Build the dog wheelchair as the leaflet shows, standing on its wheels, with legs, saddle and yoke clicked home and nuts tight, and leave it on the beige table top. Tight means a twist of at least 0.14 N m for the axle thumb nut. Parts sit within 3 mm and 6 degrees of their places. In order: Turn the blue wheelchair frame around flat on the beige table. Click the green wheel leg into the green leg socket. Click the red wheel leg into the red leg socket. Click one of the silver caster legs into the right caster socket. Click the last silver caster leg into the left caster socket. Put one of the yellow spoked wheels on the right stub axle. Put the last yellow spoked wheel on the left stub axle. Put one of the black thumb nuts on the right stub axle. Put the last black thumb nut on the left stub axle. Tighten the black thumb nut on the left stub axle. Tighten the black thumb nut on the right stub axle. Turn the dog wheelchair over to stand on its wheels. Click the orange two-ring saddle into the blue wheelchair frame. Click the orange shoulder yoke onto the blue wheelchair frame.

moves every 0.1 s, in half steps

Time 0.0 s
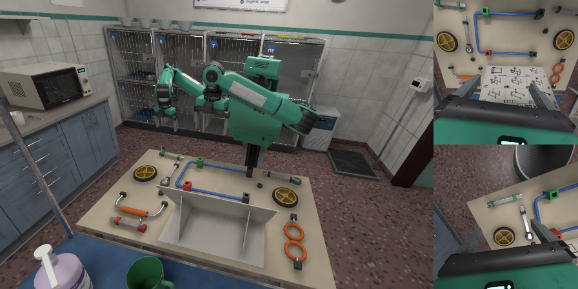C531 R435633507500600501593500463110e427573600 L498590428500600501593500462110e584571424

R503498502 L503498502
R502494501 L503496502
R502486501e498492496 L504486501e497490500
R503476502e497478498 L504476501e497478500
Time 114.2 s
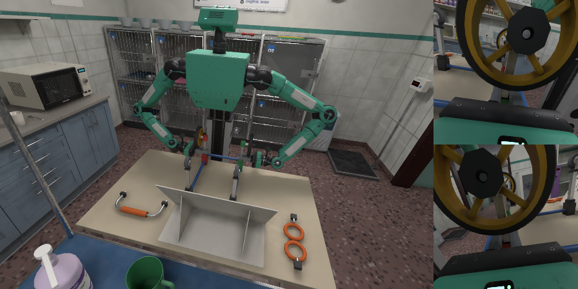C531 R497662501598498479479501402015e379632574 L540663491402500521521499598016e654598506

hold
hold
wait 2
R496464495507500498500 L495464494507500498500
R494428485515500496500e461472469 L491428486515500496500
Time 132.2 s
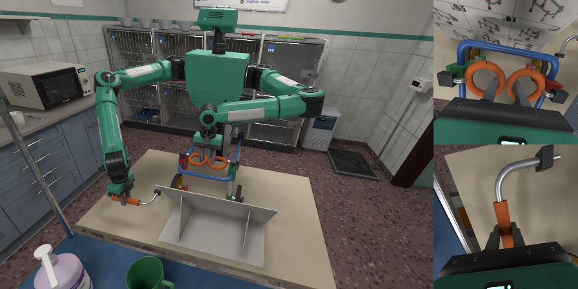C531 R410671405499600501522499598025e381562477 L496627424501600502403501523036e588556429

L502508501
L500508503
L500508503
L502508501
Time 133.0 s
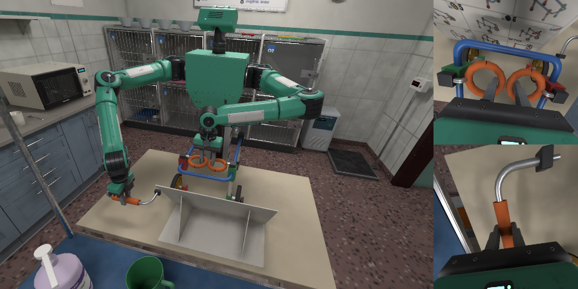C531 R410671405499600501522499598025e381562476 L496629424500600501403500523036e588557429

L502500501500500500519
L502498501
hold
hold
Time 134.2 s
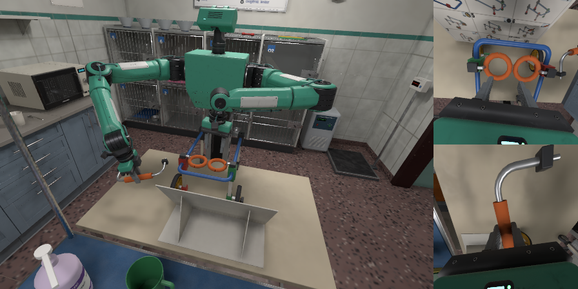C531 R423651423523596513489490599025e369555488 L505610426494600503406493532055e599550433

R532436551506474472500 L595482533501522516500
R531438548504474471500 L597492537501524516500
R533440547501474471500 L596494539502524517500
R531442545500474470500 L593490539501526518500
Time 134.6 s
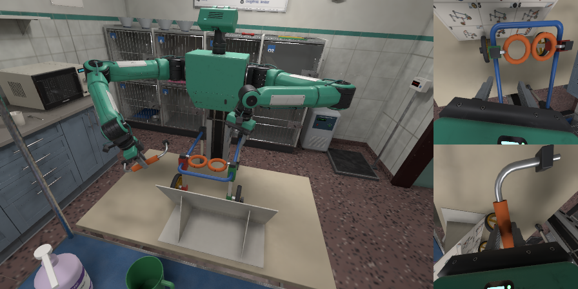C531 R429638433539590521468492595025e362555496 L525609434481598505415481548055e624552446

R532444544499474472500 L592482541498526519500
R536444542499472472500 L591478542498528519500
R539446541499472472500e494504508 L591476542497528520500
R539448539496474472500 L592474541496526519500
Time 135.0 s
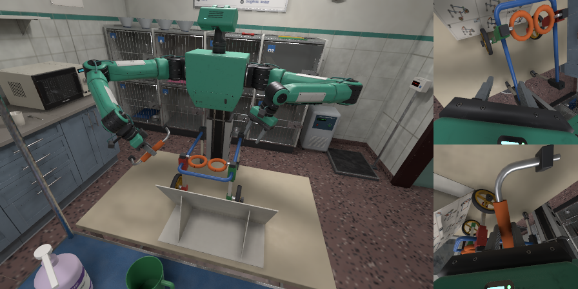C531 R437626442552580529449502586025e359556501 L545603442468594508430471565055e647555470

R541450538496474472500 L590472540495526516500
R543452537496474472500 L589472541495524514500
R545452533496474472500 L585472536494520511500
R545454533495474474500 L575478530495516506500e529512591
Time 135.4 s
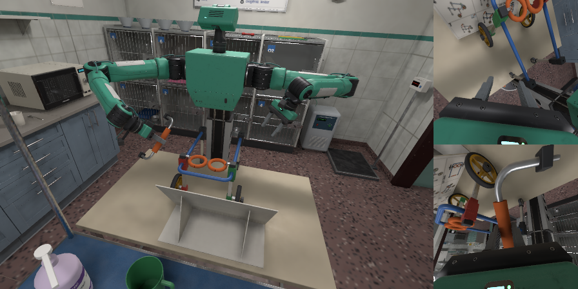C531 R447616449561569538435517574025e358557502 L564598450460591509445468577055e660556497

R547454535495474474500e506508489 L558482523497510500500
R546454532495474474500 L530490513500504500500
R546454532493472472500
R546456532494472471500 L499498502
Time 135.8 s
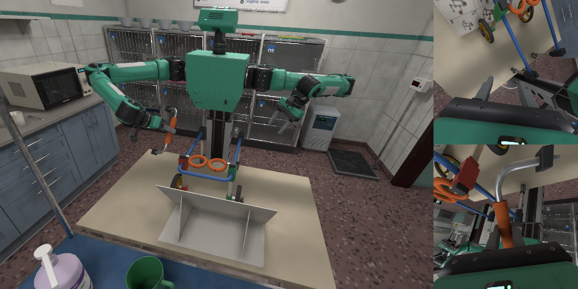C531 R457607456565559548427534559025e359559500 L570596452459591510447468579055e663558507

R548456533496474472500
R547456535495474474500
R547458535495474474500
R545458533495474474500
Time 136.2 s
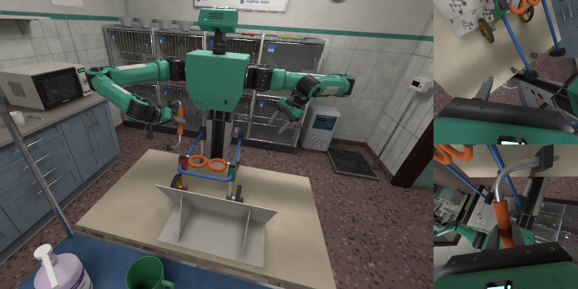C531 R467598463565547559425550543025e362563496 L570596452459591510447468578055e663558507

R545458533495472474500
R544460535495472474500
R544462535496474472500
R544464535496474472500
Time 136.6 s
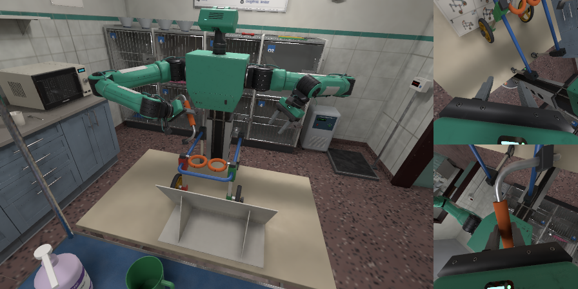C531 R477590470560537571430566526025e368566489 L570596452460591510447467578055e663558507

R544464535497474473500
R543466537499474472500
R541470538499474472500e539522467
R543472539500474473500e547520463
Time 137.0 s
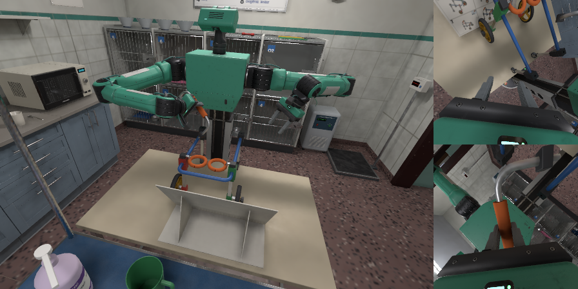C531 R486583477552526582441580512025e376571482 L570596452459591510447467578055e663557507

R543474542500474473500
R543478542501474471500
R546480542504474471500
R546486542504476471500
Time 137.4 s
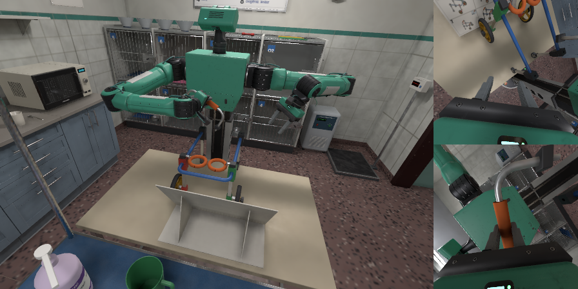C531 R496578486539514591458591504025e387578474 L570596452460591510447467578055e663557507

R546492542504478471500
R546500542505478469500
R548506543507480468500
R552518541505484469500
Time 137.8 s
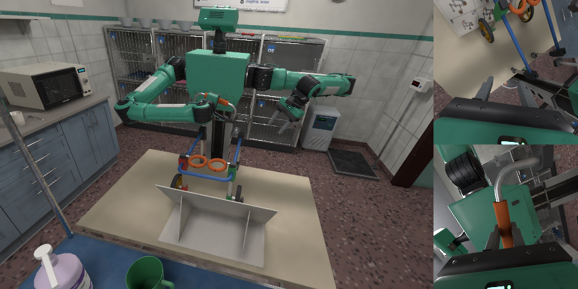C531 R507579494526502597480598503025e402589469 L570596452460591510447467578055e663557507

R553532539501488468500
R542544531499492472500
R526546519497496478500
R510528510497500488500
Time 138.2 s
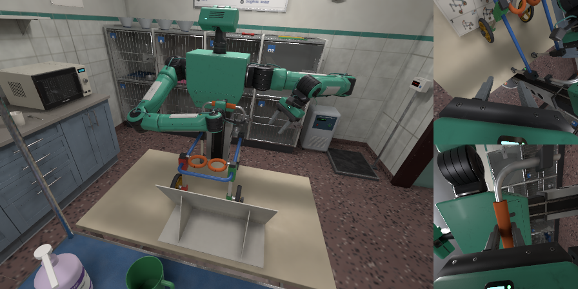C531 R515588499521498598499600502025e413601470 L570596452459591510447467578055e663557507

hold
R498500503498500499500
R498500503
hold
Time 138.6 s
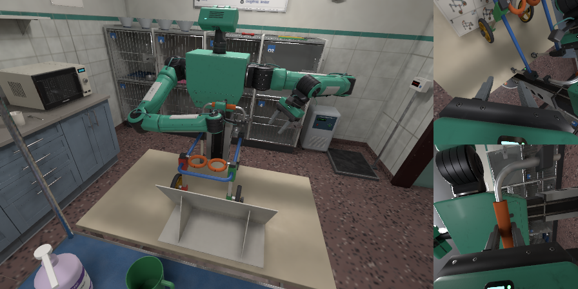C531 R515588499521499598500600501025e414602470 L570596452459591510447468578055e663557507

hold
hold
R495498504 L496498505
hold
hold
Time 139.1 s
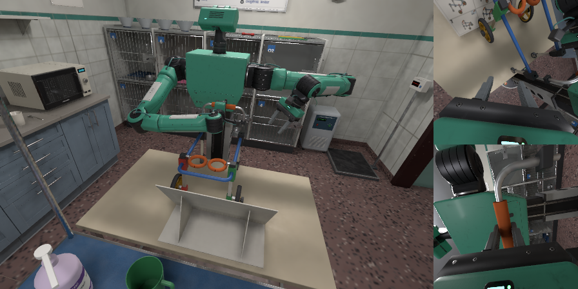C531 R514588500521499598500600501025e413602471 L570596452459591510447467578055e663557507

L498498503
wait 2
R495520504
R494538505498500499500
R495540504
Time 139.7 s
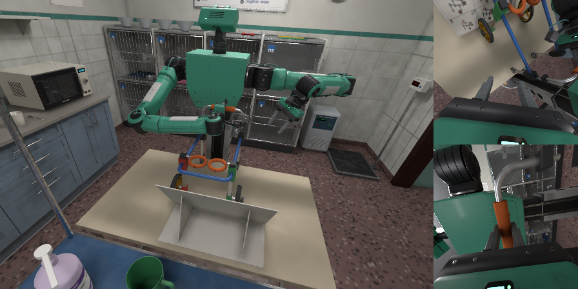C531 R514592500521499598500600501025e413604472 L570596453459591510447467578055e662557506

R498530503497500500500
R498516503
Re501494496
hold
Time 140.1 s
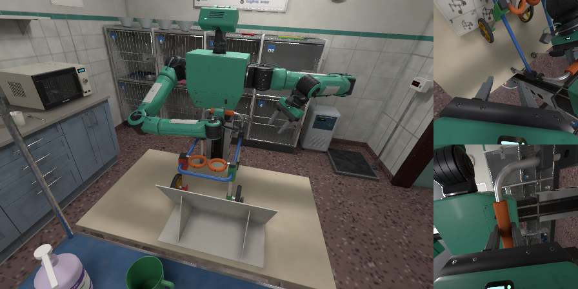C531 R514597500521500598500600500025e413605473 L570596453459591510447467578055e662557506

hold
R500498503
R500500503
R500504503
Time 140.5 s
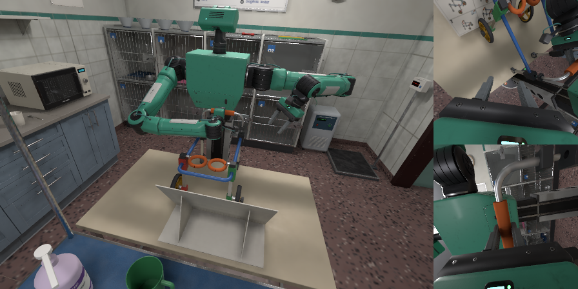C531 R514597500521500598500600500025e413605472 L570596453459591510447467578055e662557506

R499504502
R499504502
R498508503
R499510504
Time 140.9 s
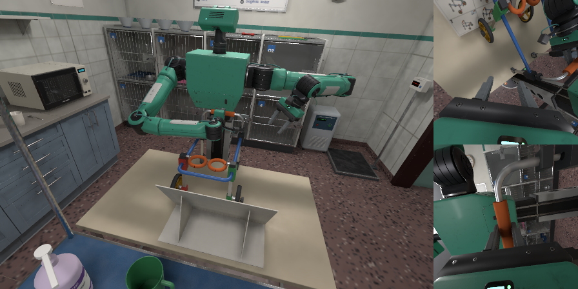C531 R514598500521500598500600500025e413606473 L570596452459591510447467578055e662557506

R498510503
R498510503
R499512502
R499510502
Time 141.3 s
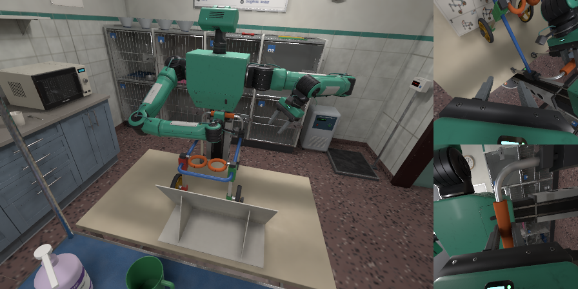C531 R514601500521500598500600500025e413607473 L570596453459591510447468578055e662557506

R498510503
R498510503
R498510503
R498510503
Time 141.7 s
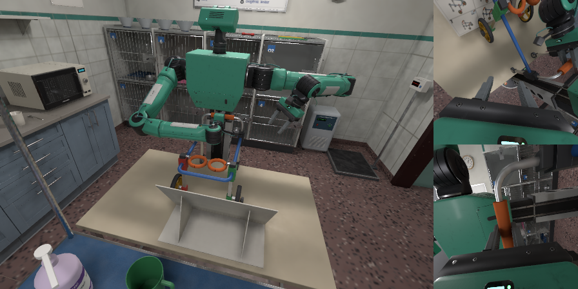C531 R514603500521500598500600500025e413608474 L570596453459591510447467578055e662557506

hold
hold
hold
R499502502
R499500502500500500526
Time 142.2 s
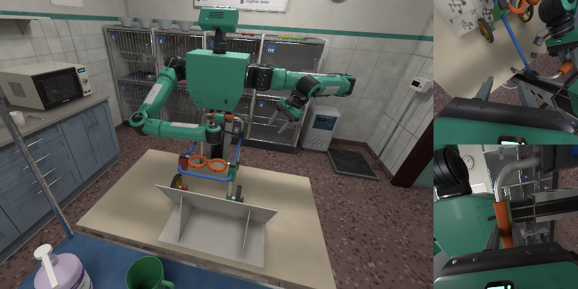C531 R514603500521500598500600500025e413608474 L570596453459591510447467578055e662557506

R499498502
hold
hold
R499498502
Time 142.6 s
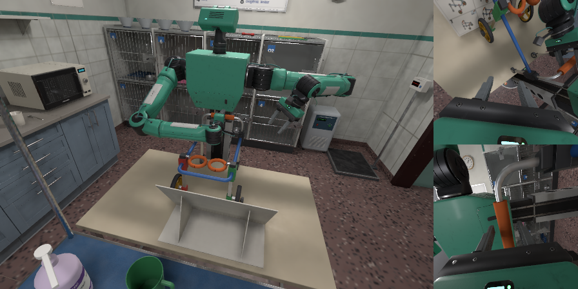C531 R514603500521500598500600500051e413608474 L570596453459591510447467578055e662557506

R493498482
R488498459
R486494445
R486482442
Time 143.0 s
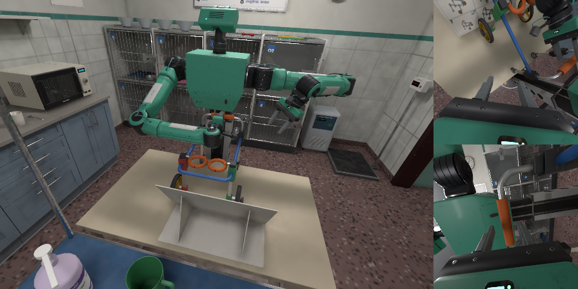C531 R513602490521499598500600501051e414606472 L570596452459591510447467578055e662557506

R483452445
R485424449
R485414449e506446472
R485422446e509448474
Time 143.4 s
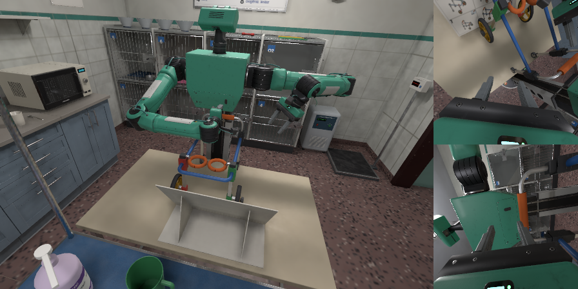C531 R510587478521500598500600500051e415597468 L570596453459591510447468578055e663557507

R487436453500500497500e510458480
R489454467
R494474485
hold
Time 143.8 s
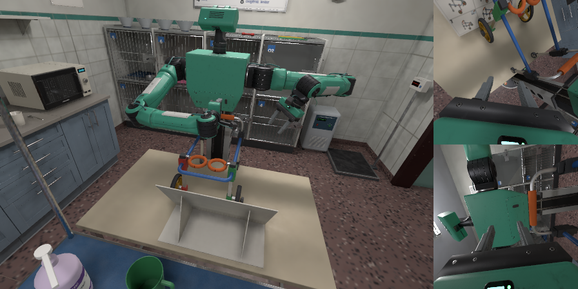C531 R508579471521500598501600500051e416590465 L570596452459591510447467578055e663557507

R498498503
hold
hold
hold
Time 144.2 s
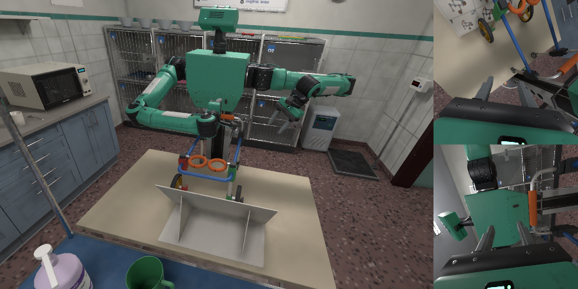C531 R508579471521500598501600500051e416590465 L570596453459591510447467578055e663557507

hold
hold
hold
hold
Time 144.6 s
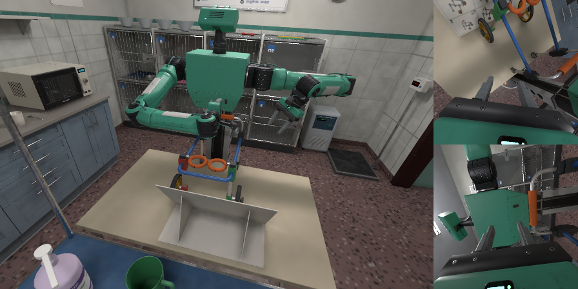C531 R508579471521500598501600500051e416590465 L570596453459591510447467578055e663557507

done
